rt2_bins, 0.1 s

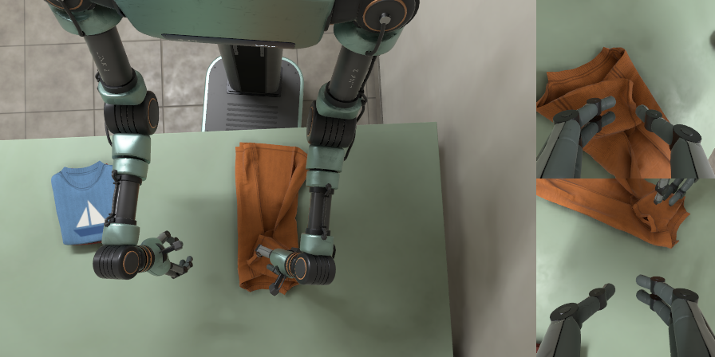R 547 -123 127, 0 37 -93, 87 46 19, 28, tips 0 -23 146, 12 22 147, -12 22 147. L 554 97 75, 5 -43 -90, -55 -77 34, 27, tips 0 23 145, 12 -22 147, -12 -21 146. Base. Camera 411 83 1215, -6 0 -100, -7 100 1

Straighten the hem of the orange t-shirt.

0 128 128 128 128 128 128 198 128 128 128 128 128 128 128 128 128 126 132 131 131 126 124 199 128 129 128 128 128 128 128 127 128 128 128 128
